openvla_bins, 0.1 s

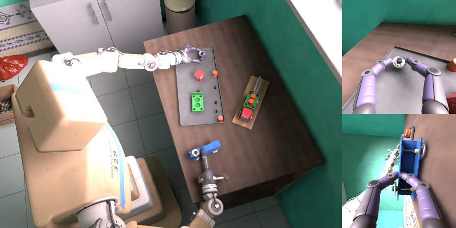R 139 162 1251, -11 -89 44, 9 43 90, 0, tips 0 -6 145, 0 7 146. L 155 -313 1498, 81 -26 52, 50 77 -40, 31, tips 0 25 146, 0 -23 147. Base. Camera 1257, -6 -43 -90

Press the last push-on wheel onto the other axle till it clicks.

128 128 128 128 128 128 0 128 128 128 128 128 128 128 135 120 128 131 135 33 128 128 128 128 128 128 128 128 128
